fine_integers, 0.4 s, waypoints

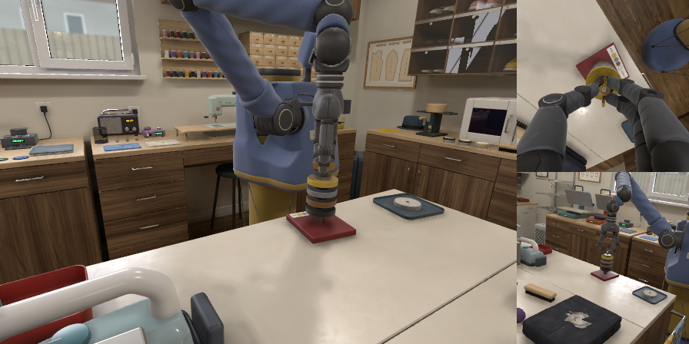R 529 -548 1053, 0 0 -100, -56 83 1, 10, tips 0 -18 176, 15 14 178, -15 15 178. Base. Camera 920 -1145 1242, -69 67 -29, 69 72 1
52942,-54771,105273,9270,-29989,-73,1011,0,-1776,17637,1517,1437,17802,-1517,1532,17768,0,0,0

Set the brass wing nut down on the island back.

52927,-54717,106368,9272,-29989,-75,0,0,-1214,17448,1517,937,17602,-1517,1143,17677,-2,-1,1
